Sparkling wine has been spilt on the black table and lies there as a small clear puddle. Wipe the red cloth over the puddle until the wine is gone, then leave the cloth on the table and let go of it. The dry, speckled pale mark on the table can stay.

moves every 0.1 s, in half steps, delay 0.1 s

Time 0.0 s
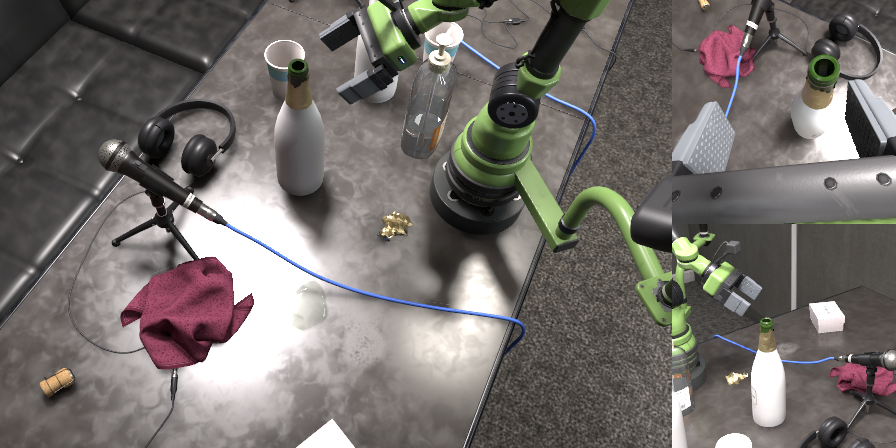C558 R505674427418554481475495597094

hold
R497500482501500498500
R494500456499500496500
R487502420499500491500
R483502391497500489500
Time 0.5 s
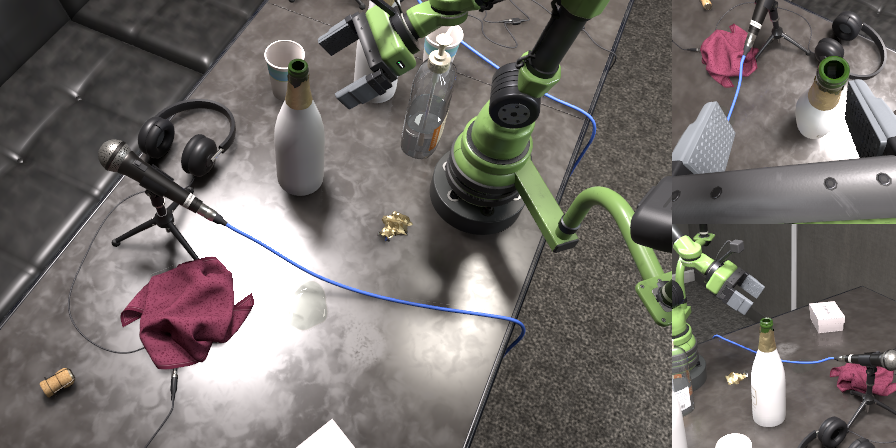C558 R504674421419556482475495597094

R480506371498502487500
R476508362498506487500
R471518360500510487500
R463530363500514487500
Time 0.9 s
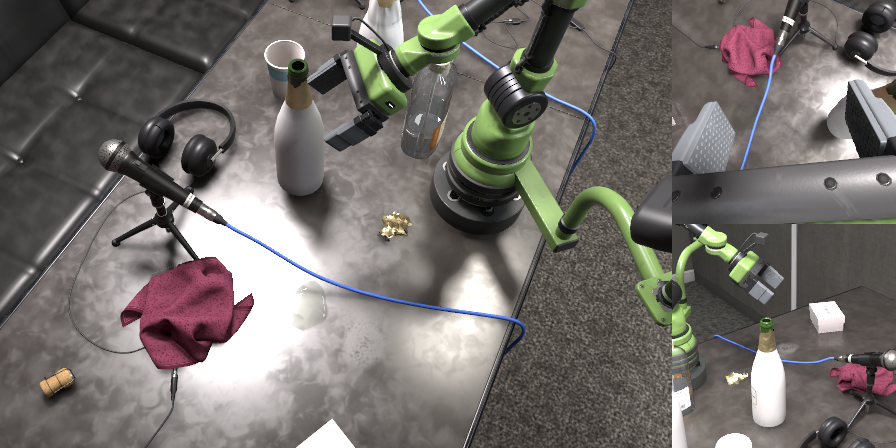C558 R500675400423562484477498597094

R454548371500514487500
R444566382499510489500
R435582398499508489500
R427596417499504491500
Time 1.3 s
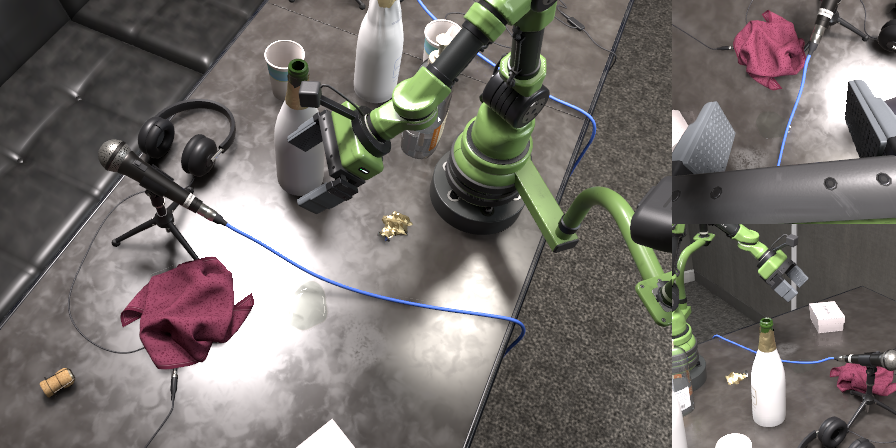C558 R492685380427567489484498599094

R423606434498504493500
R420612450499502496500
R416616460499502496500
R416618466499502496500
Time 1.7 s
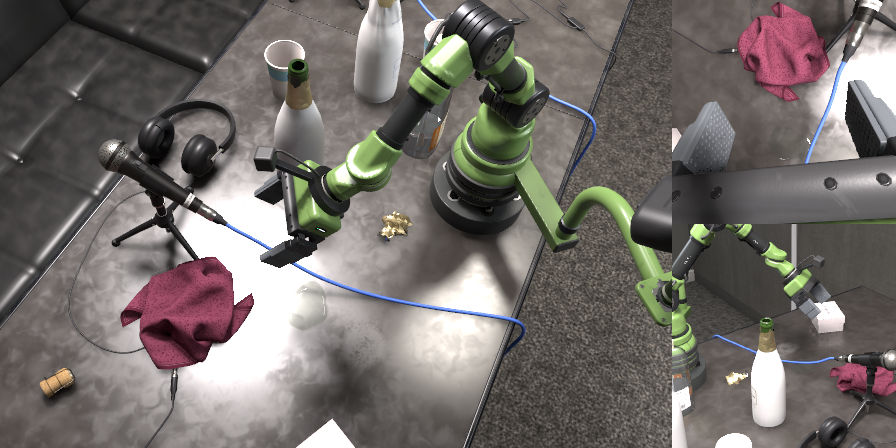C558 R479702370429570491486499599094

R416620468499502496500
R416620468499502496500
R423610470
R434592476499502497500
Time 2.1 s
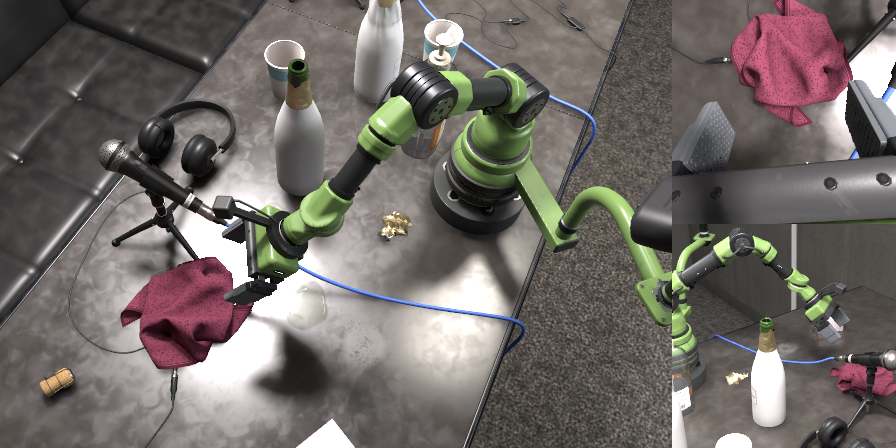C558 R466722364431572492488499599094

R453564484
R473536491
R488516498
hold
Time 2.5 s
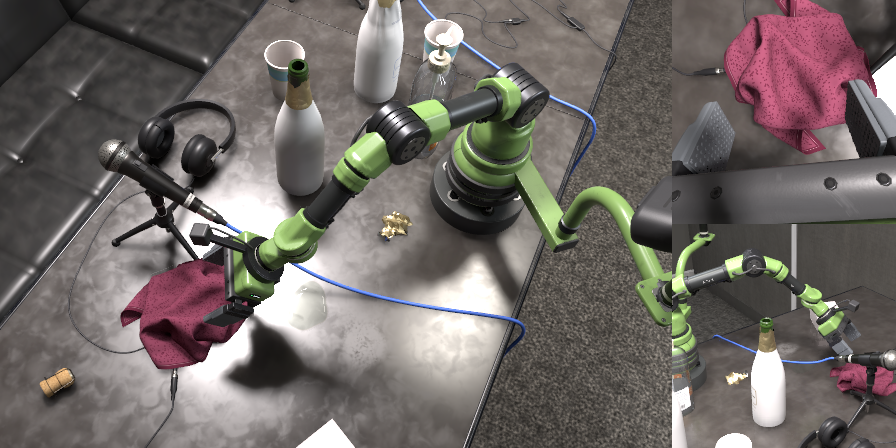C558 R460730362431572492488500599094

hold
R497500501
hold
hold
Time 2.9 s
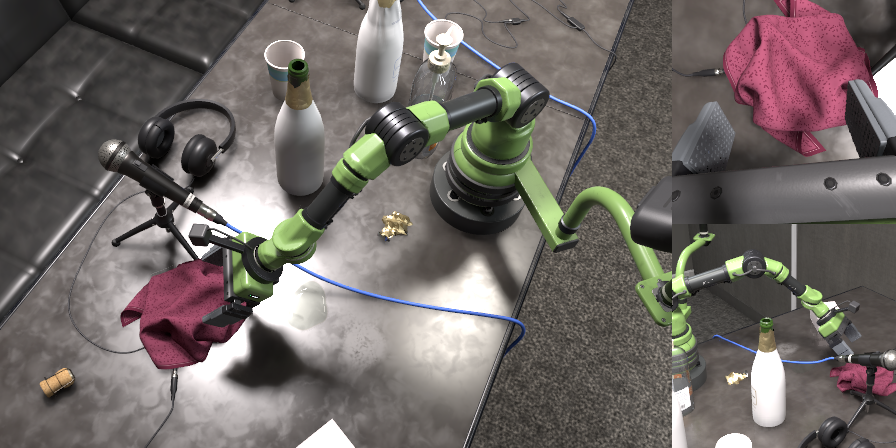C558 R460730362431572492488500599094

R490518499
R482538498
R475560498
R475568498
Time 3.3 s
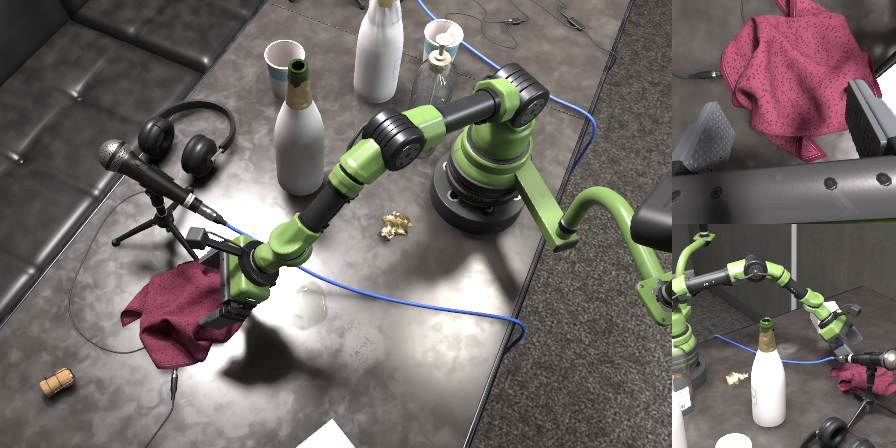C558 R457735362431572492488500599094

R480570497
R486566497
R492560497
R496552499
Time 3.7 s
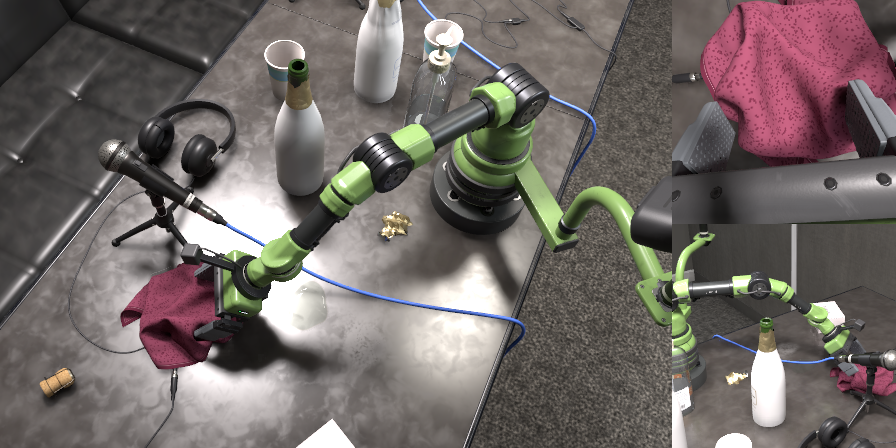C558 R455746362431572492488500599094

R498534499
R500518500
hold
hold
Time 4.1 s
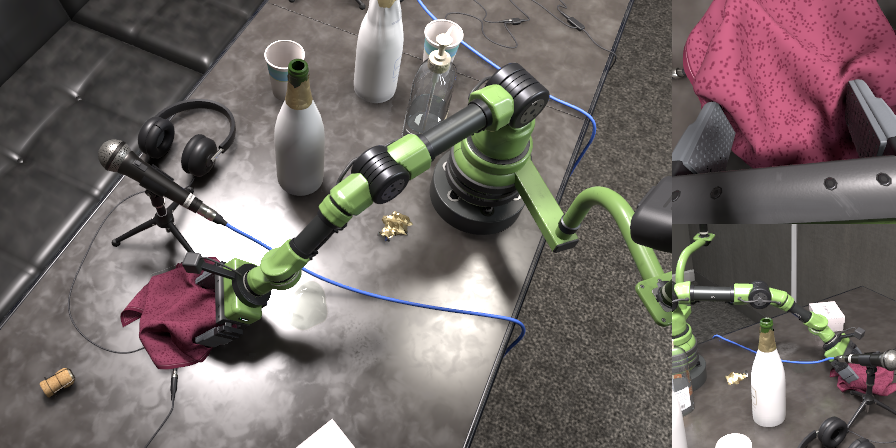C558 R454750362431572492488500599094

hold
hold
R500500500500500500490
R500500500500500500490
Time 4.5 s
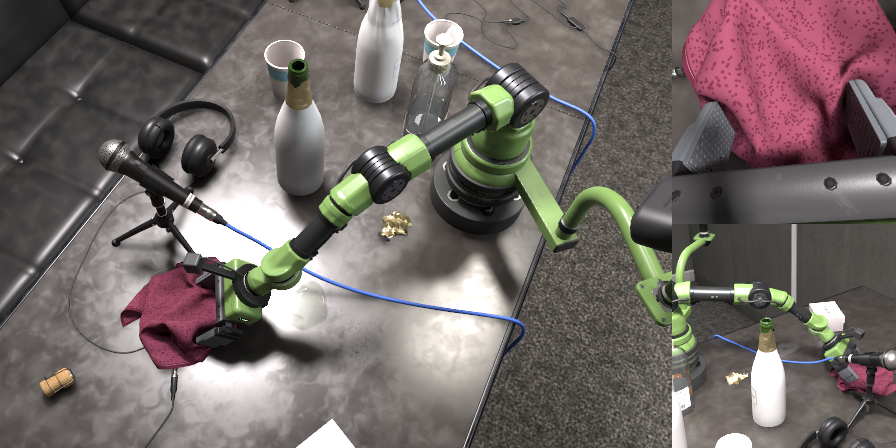C558 R455750362431572492488500599086

R500500500500500500490
R500500500500500500490
R500500500500500500490
R500500500500500500490
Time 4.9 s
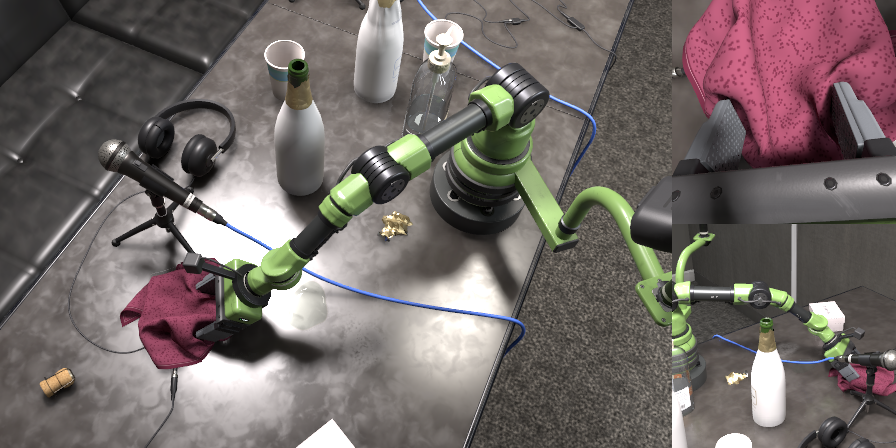C558 R455750362431572492488500599066

R500500500500500500490
R500500500500500500490
R500500500500500500490
R500500500500500500490
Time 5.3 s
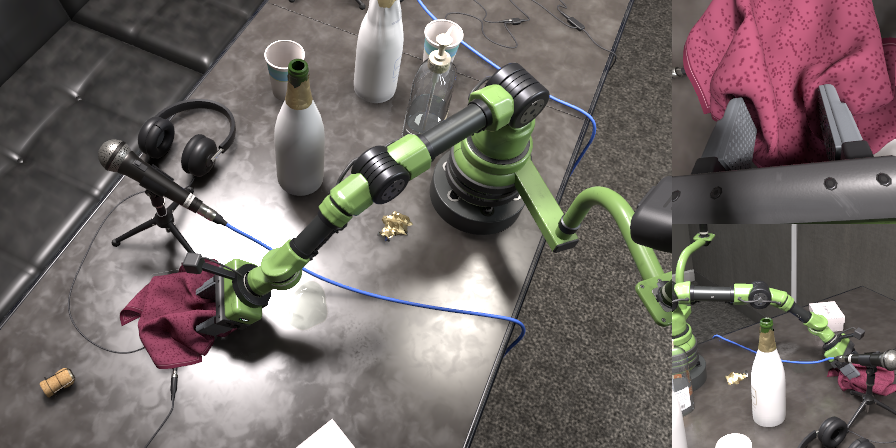C558 R455750362431572492488500599046

R500500500500500500490
R500500500500500500490
R500500500500500500490
R500500500500500500490
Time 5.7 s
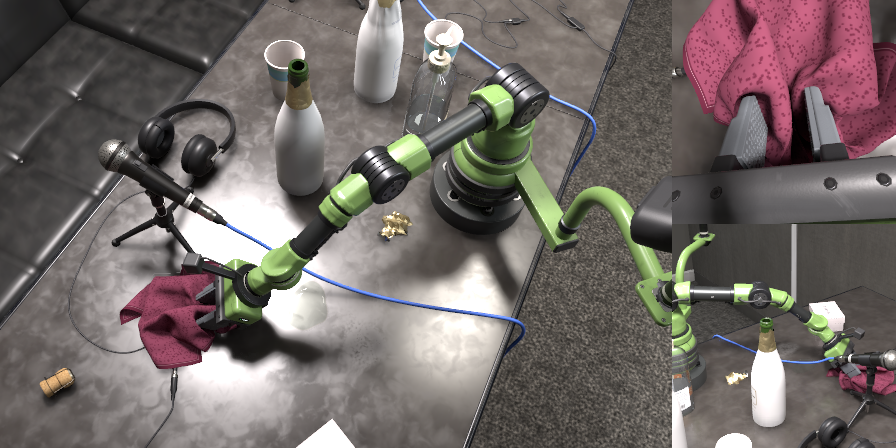C558 R455750362431572492488500599027

R500500500500500500490
R500500500500500500490
R500500500500500500491
R500500500500500500493
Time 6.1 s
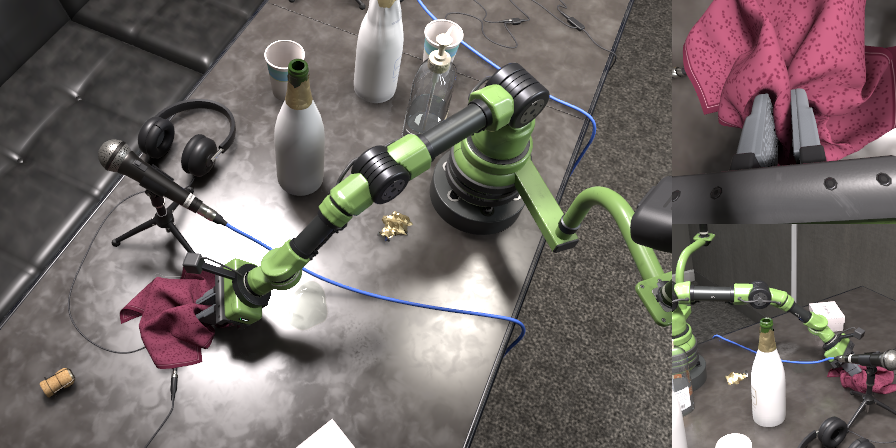C558 R454750362431572492488500599009

R500502500500500500495
R500502500500500500495
R500494500
R504468501501502498500
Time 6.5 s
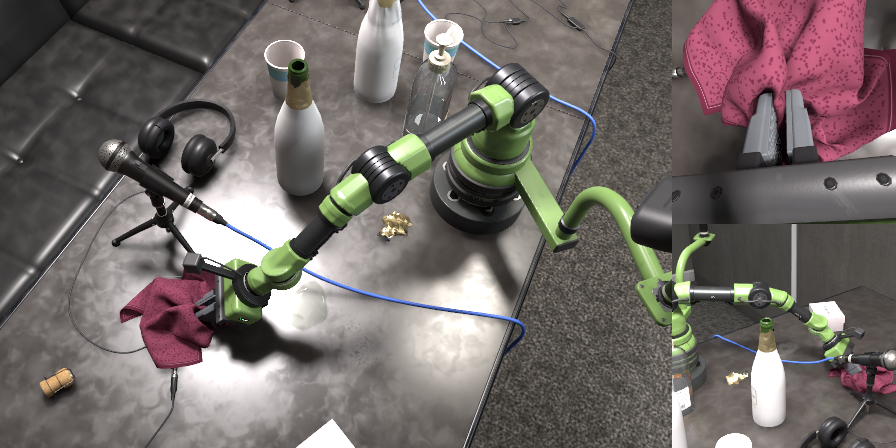C558 R455750362431572492488500599008

R510438501501504498500
R523408501501506498500
R538396500501506498500
R557396500501506496500
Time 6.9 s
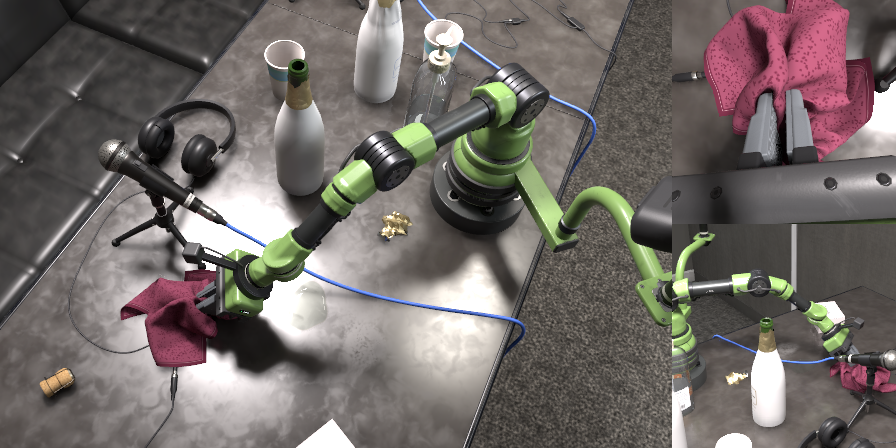C558 R457738362432573494491500600008

R575406502501508496500
R596424504500508494500
R604444503500508494500
R600464504500508494500
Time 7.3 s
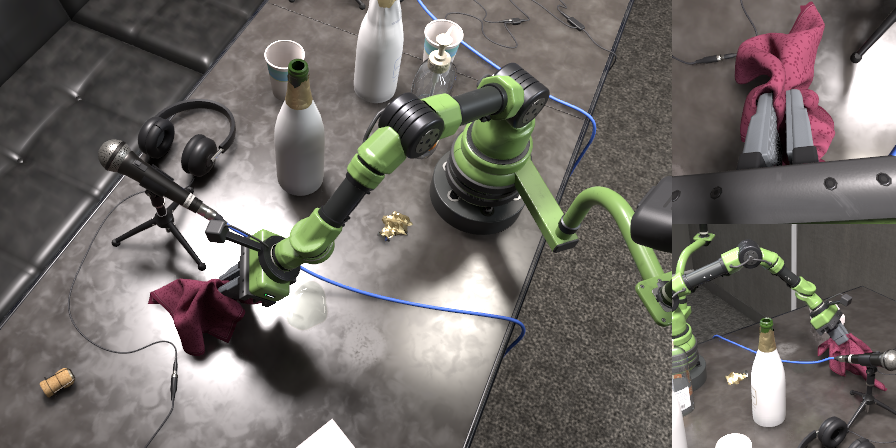C558 R471724362433574497495500600008

R583480502501508496500
R554490503
hold
hold
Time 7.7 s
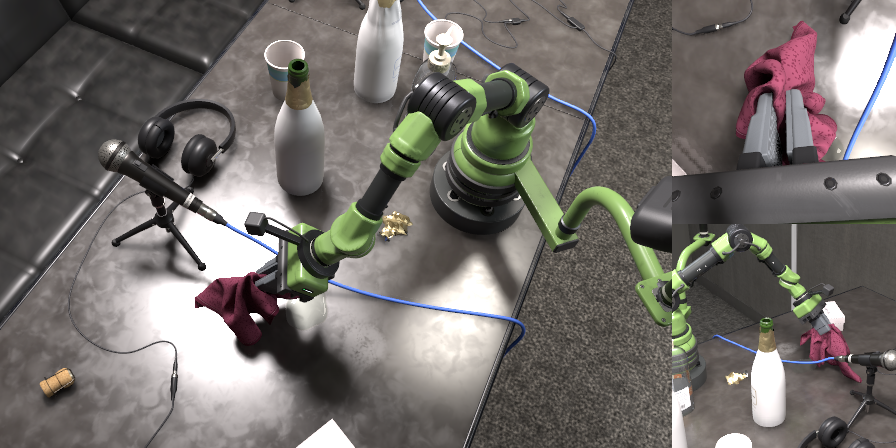C558 R482721362434575499498499600008

hold
hold
hold
R510522501498502499500
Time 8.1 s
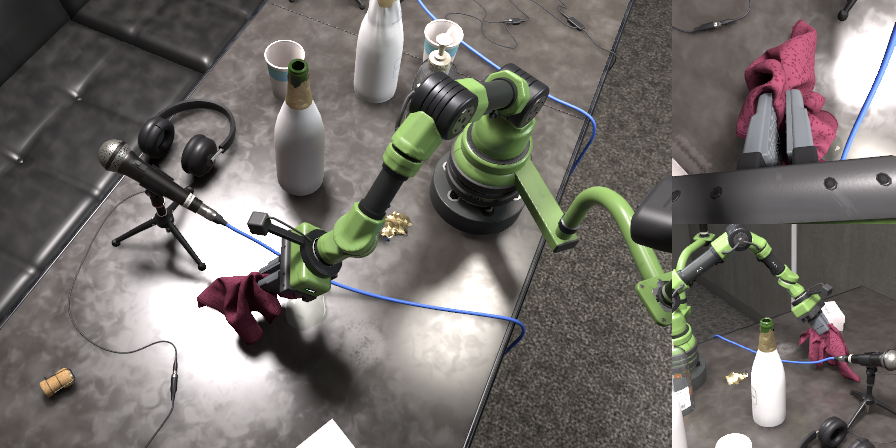C558 R482721362434576499498499600008

R523544506499504497500
R537570508501506496500
R543584510501506496500
R547590511502506494500
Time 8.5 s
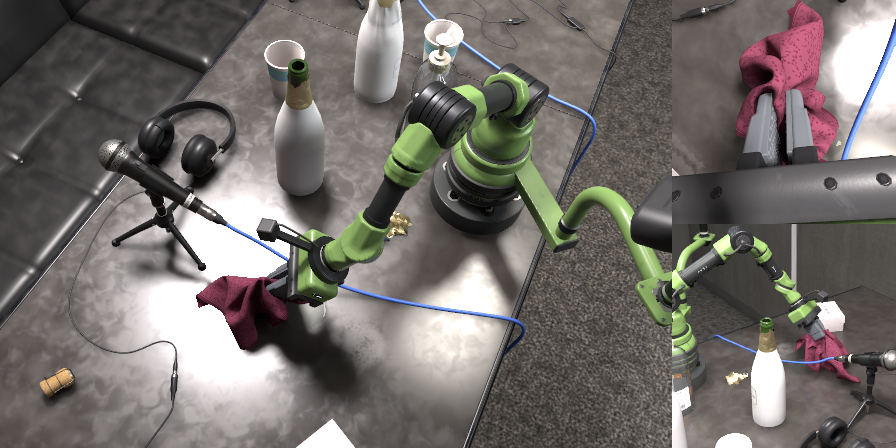C558 R487730363435576501501499600008

R547590511502506494500
R546582509501506496500
R542574508501506496500
R546558502
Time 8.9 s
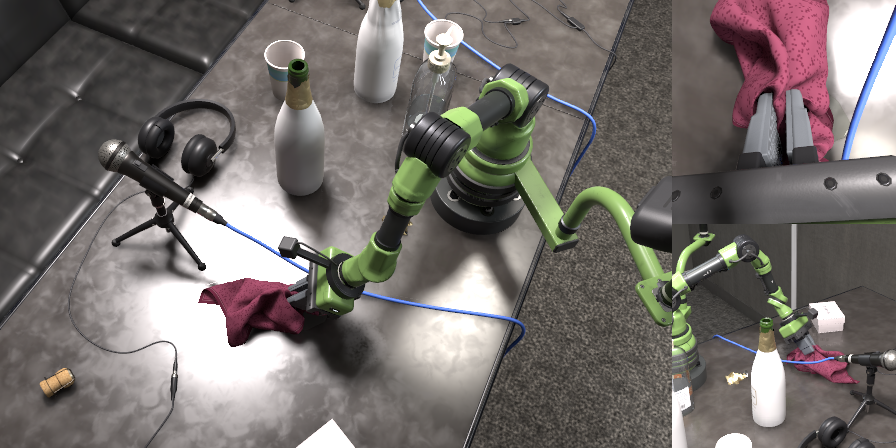C558 R494744365437578504504498600008

R551544498
R558526490501502498500
R558514483
R544506468498500499500
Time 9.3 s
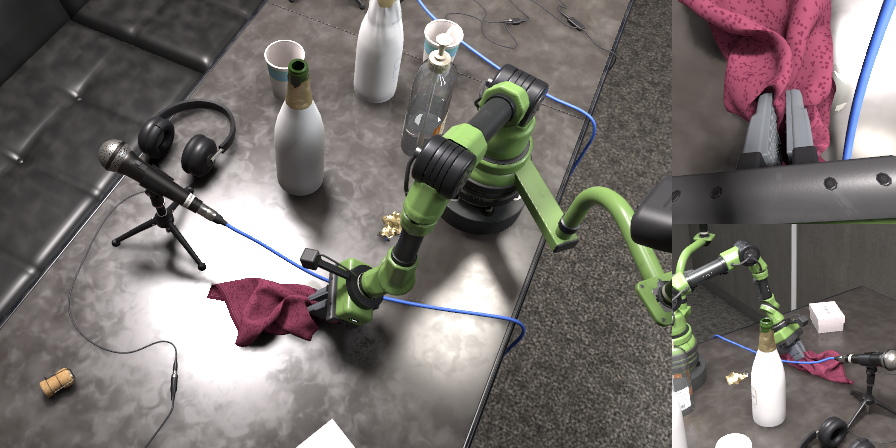C558 R503750364438578505505498600008

R523502457496498501500
R493502451495498503500
R468500456495498503500
R448500472497498503500
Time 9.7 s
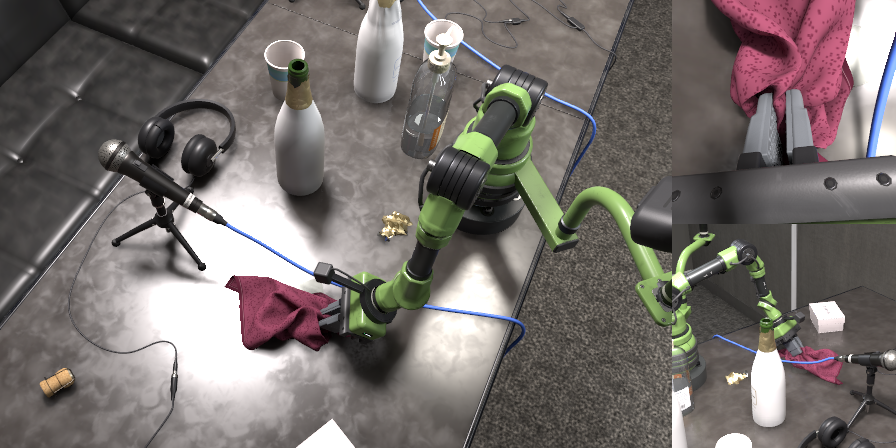C558 R504750357437578503505500600008

R438500490
R435500506499500504500
R436500517
R439500526
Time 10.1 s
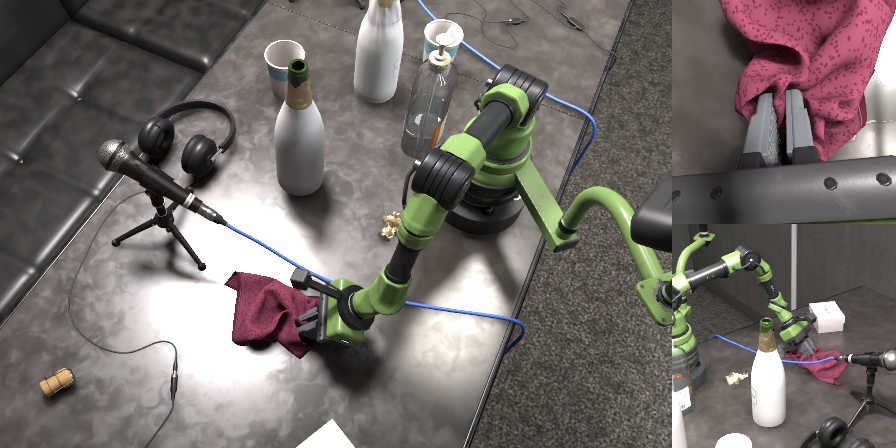C558 R494750356436577502505501600008

R442500534499502502500
R446500541
R453500547
R465500554502504501500
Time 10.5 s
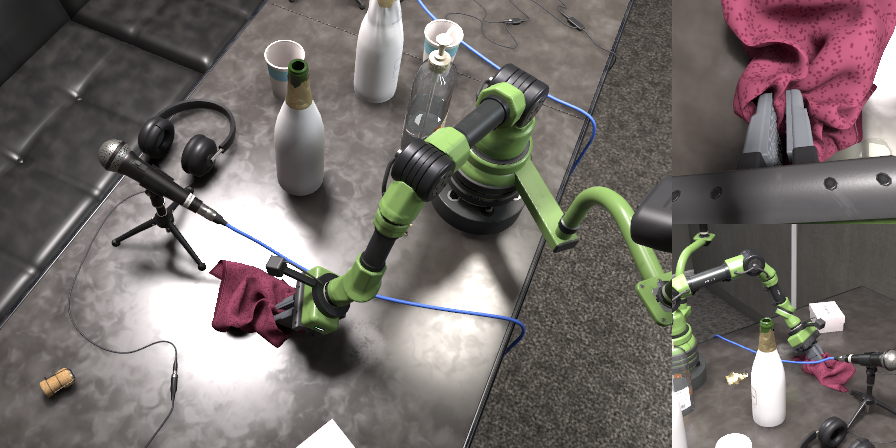C558 R485750362436577502505501600008

R481500557503504499500
R492500544
hold
hold
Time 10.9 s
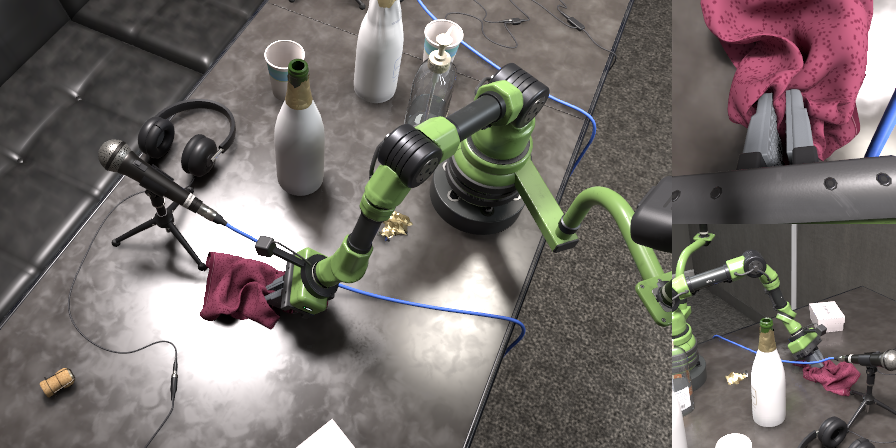C558 R482750370436577504507500600008

hold
hold
R517502512503502499500
R535502520503504497500
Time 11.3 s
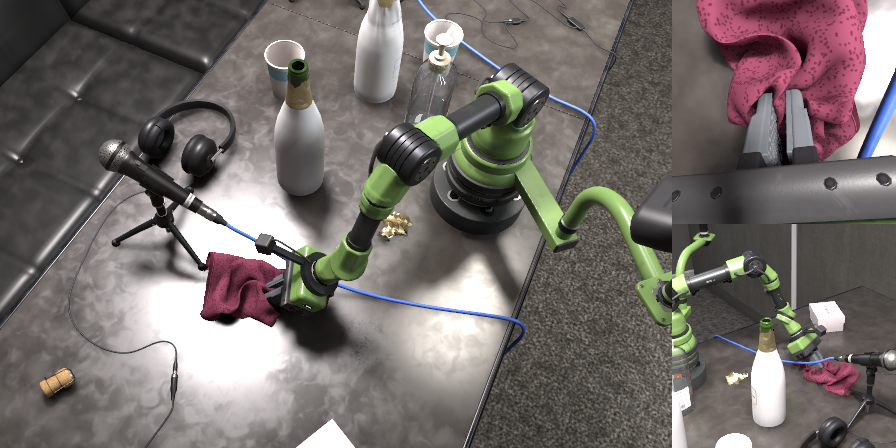C558 R483750370436577504507500600008

R553502518
R561500506501502496500
R564500492501502496500
R564502483
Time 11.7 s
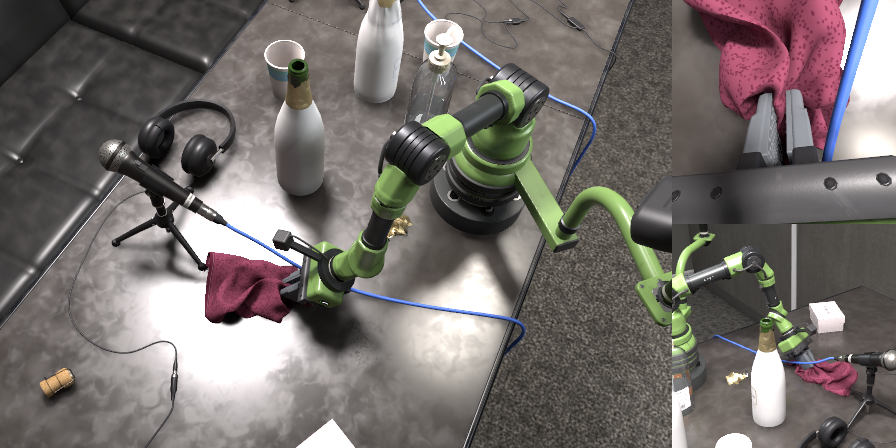C558 R492750372438578506509499600008

R563502477
R562502472499500497500
R558500466
R551500460499498497500
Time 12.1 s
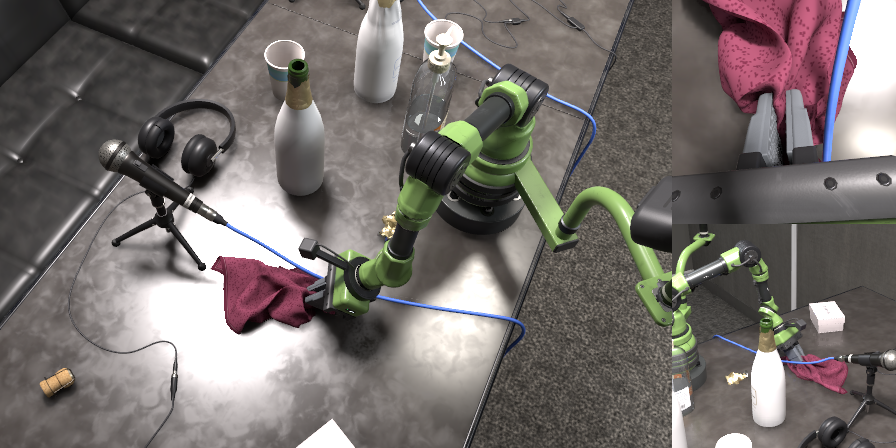C558 R502750368439579506509499600008

R531500451498496499500
R508500446497496501500
R480500447497496503500
R460500455
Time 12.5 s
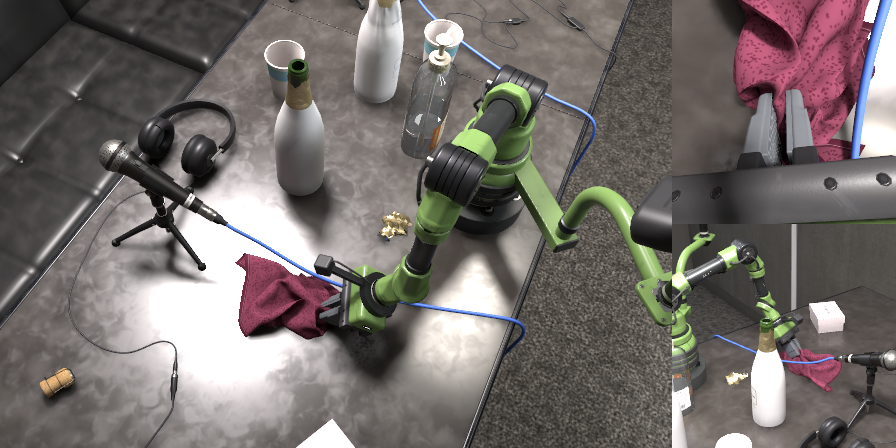C558 R505750360438578505507500600008

R444500471499498504500
R437500487499498504500
R434500503
R436500517499500504500
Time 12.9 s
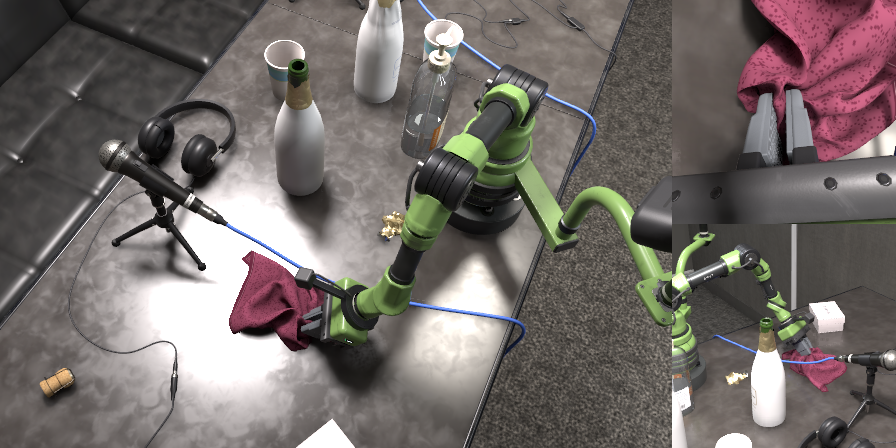C558 R496750356437578503506501600008

R437500525501500504500
R439500530
R444500536
R448500542501500503500
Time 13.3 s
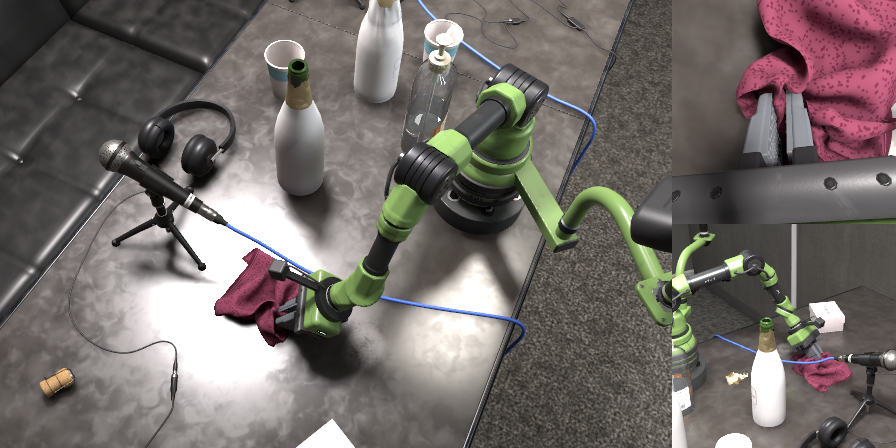C558 R485750361436577503506500600008

R455500548
R466500552
R487500553503500499500
R510500547503500497500
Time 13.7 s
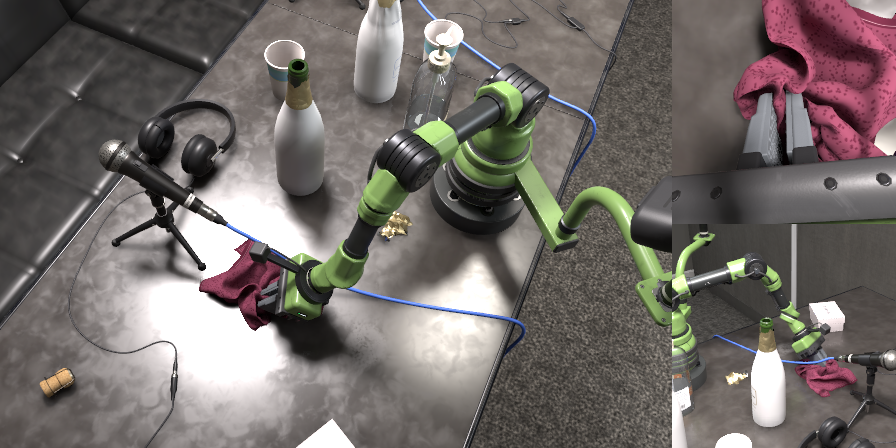C558 R479750369435576504506500600008

R532500536504498495500
R545500523501498496500
R551502511501496496500
R552502501499496496500
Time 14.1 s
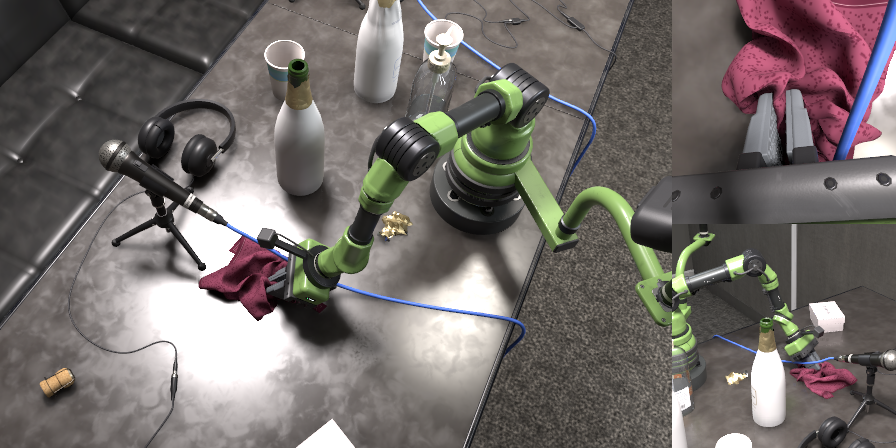C558 R485750374437577504505499600008

R553502492499494496500
R552500488499494497500
R554500484499492497500
R555502480499492497500
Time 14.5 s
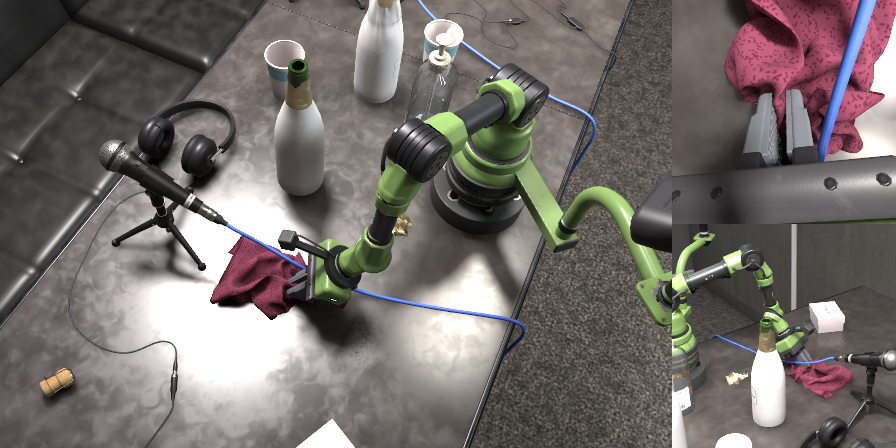C558 R494750372438578501501499600008

R556502478501492498500
R559502475501492498500
R560500471501490498500
R564500466501490498500
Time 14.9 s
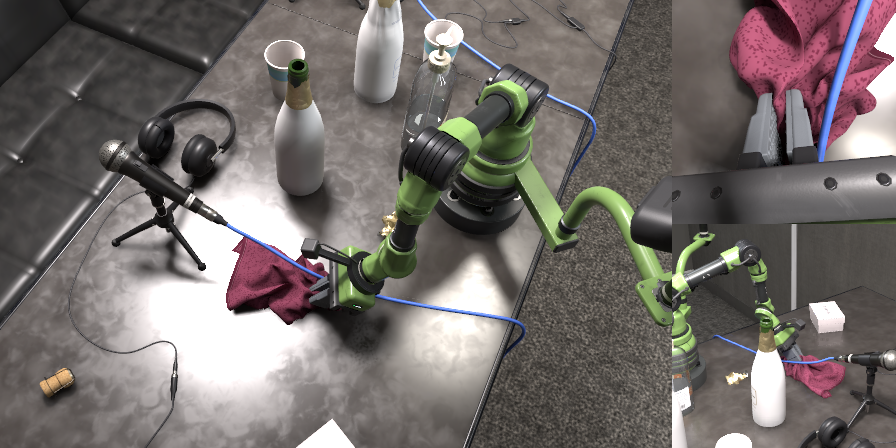C558 R504750368439579498496499600008

R564500458499488497500
R568500449499488497500
R570500441499488497500
R571502433498488499500
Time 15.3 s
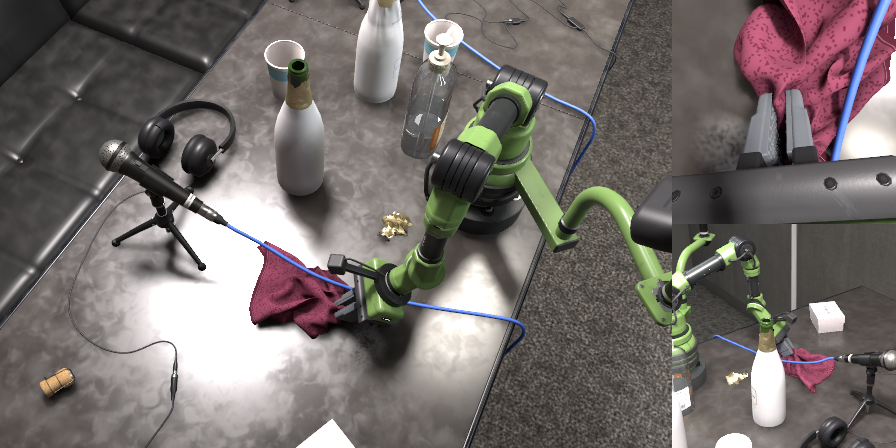C558 R515750360440579494490499599008

R572502429498488499500
R573502427496486499500
R573500427496486499500
R572500429496486501500
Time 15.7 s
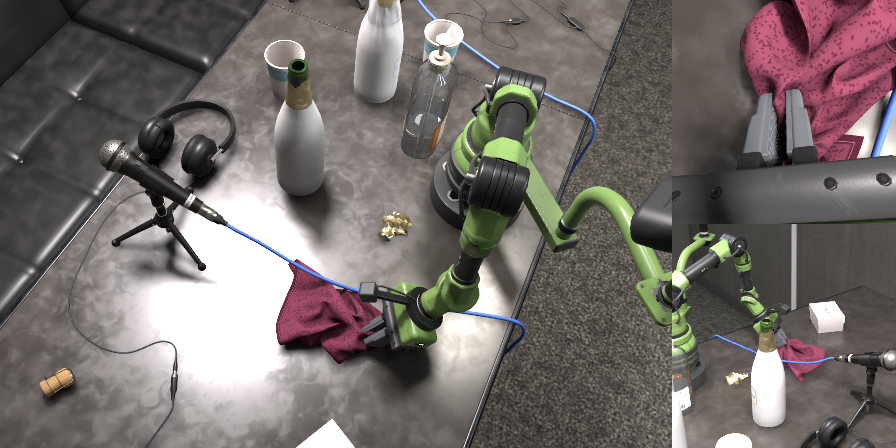C558 R526750349440579489483501598008

R563500437496488501500
R554500446496490499500
R535500465498492499500
R519500481
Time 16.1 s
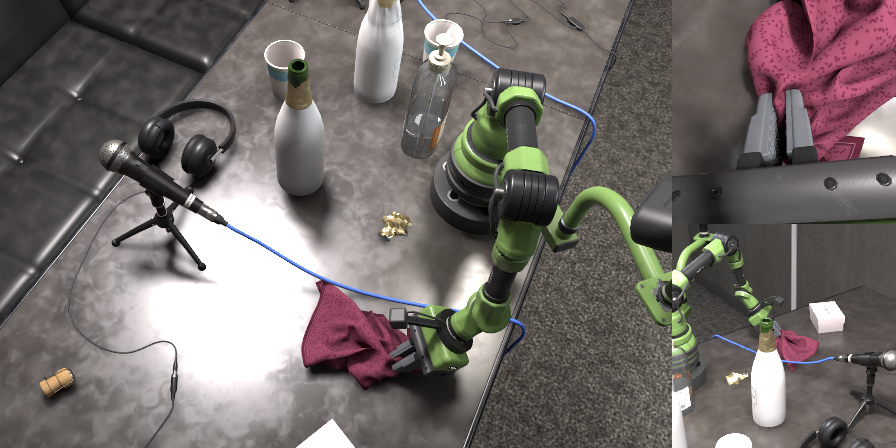C558 R536750340441579484477502597008

hold
hold
hold
R500496500500500500540
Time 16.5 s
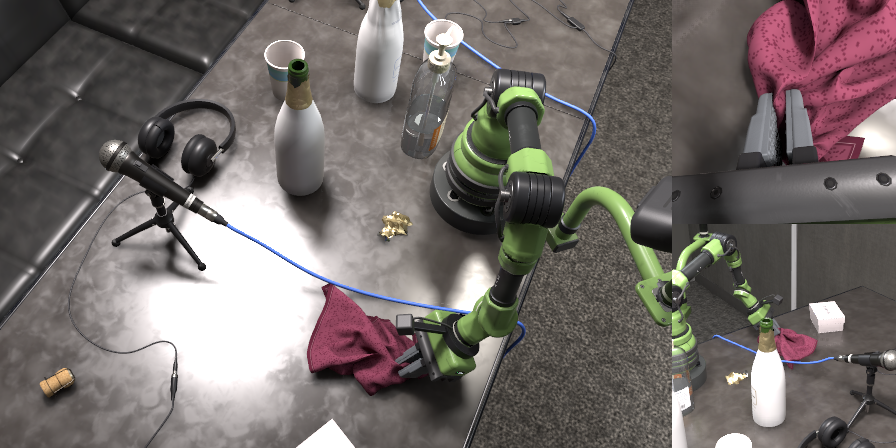C558 R537750339441579483476502597008

R500490500500498500540
R500474500502496501540
R501458503502494501540
R502440507502496501540
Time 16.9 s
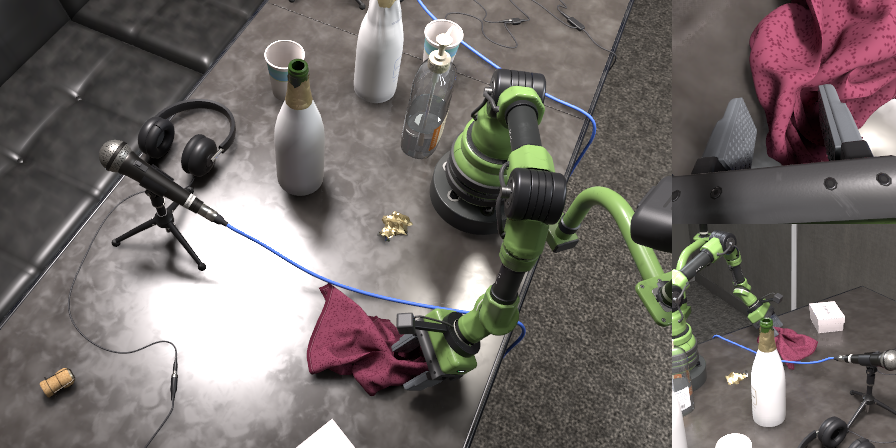C558 R537747339441579483474502597074

R503428509501496498500
R506420515501496498500
R508414520
R510408527502496501500
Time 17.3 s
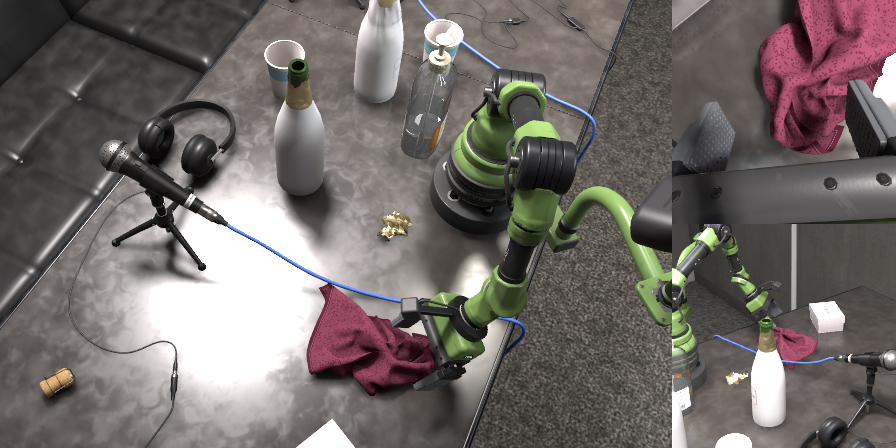C558 R538734341442579481472502596094

R513406532502496501500
R511418529502496501500
R509436524
R506460515502498501500
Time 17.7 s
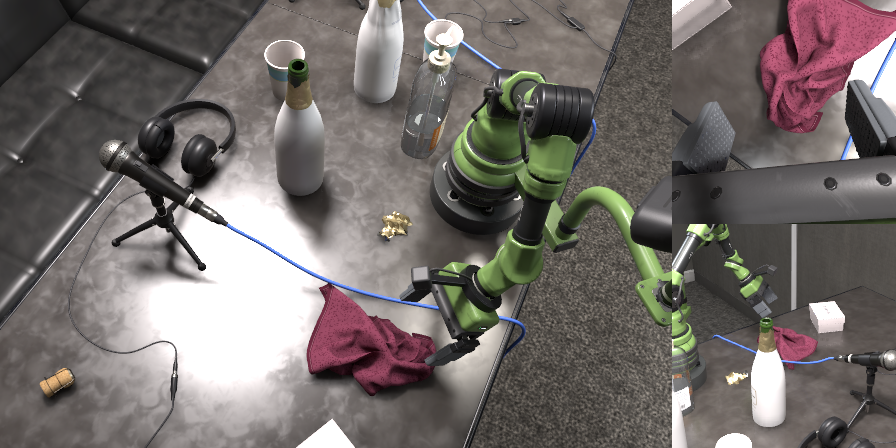C558 R540720346443580481469501595094

hold
hold
hold
hold
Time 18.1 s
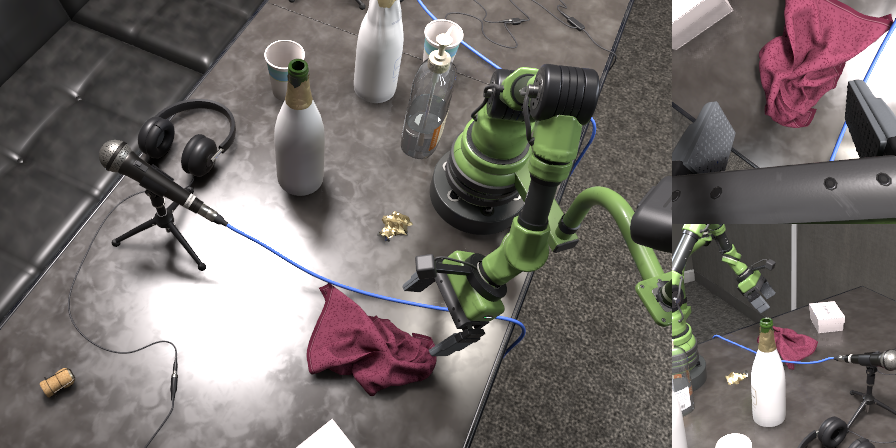C558 R540718347442579481469500595094

hold
hold
hold
hold
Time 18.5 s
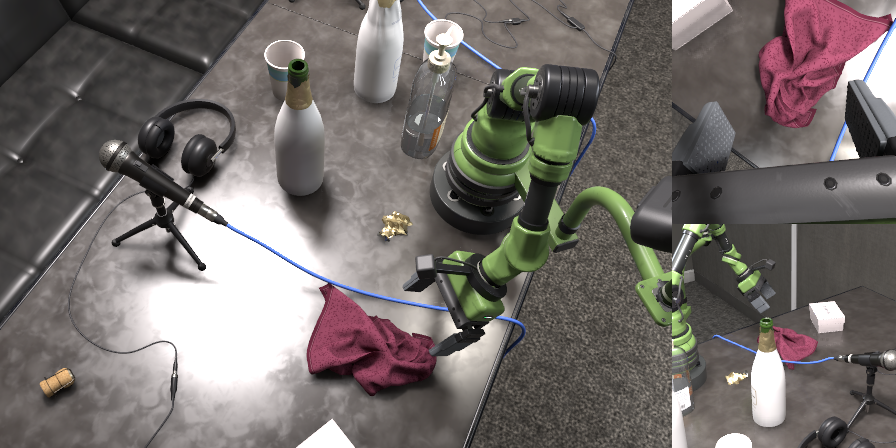C558 R540718347442579481469500595094

hold
hold
hold
hold
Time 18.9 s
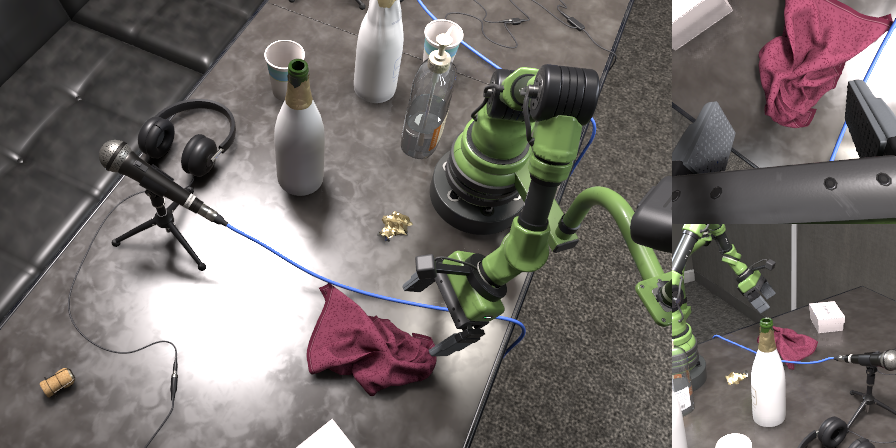C558 R540718347442579481469500595094

hold
hold
hold
hold
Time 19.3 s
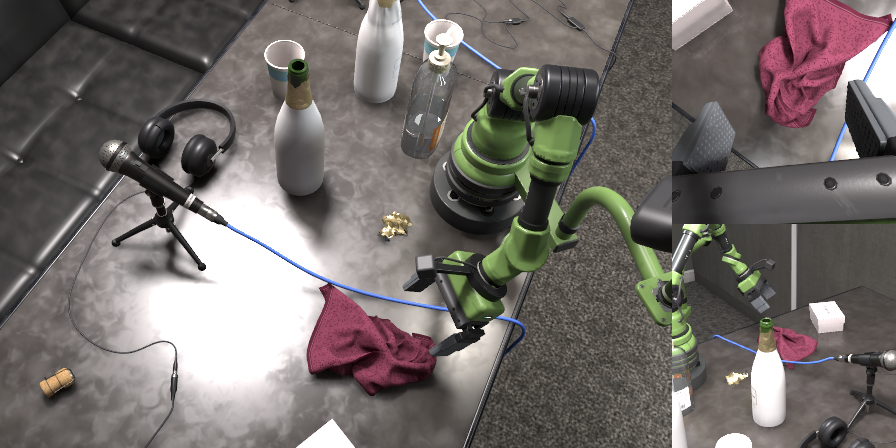C558 R540718347442579481469500595094

done
